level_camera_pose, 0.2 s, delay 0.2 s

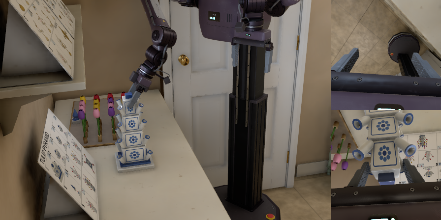R -166 579 1446, -55 83 -12, 20 0 -98, 68. L 264 399 1266, 0 100 0, -74 0 67, 110. Base. Camera 852, -2 40 92, 100 5 0
R458645611445583488520500402068 L566600567500600500426500567110 B500500500

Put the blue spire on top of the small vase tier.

R458635612445583488520499402068
